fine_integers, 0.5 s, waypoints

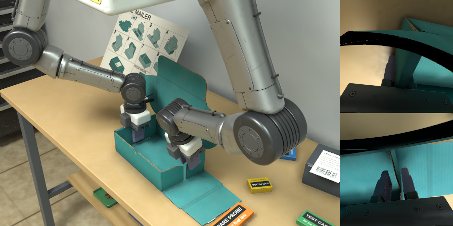R 151 -118 67, 31 0 -95, 0 -100 0, 24. L 133 118 28, 0 0 -100, -2 -100 0, 9. Base. Camera -448 -766 773, 53 66 -53, 77 -63 0
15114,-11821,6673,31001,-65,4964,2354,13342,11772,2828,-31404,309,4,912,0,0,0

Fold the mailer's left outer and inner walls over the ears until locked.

11030,-17893,10924,31235,-180,2723,854,13373,13031,2828,-31409,304,-2,0,5,-1,3
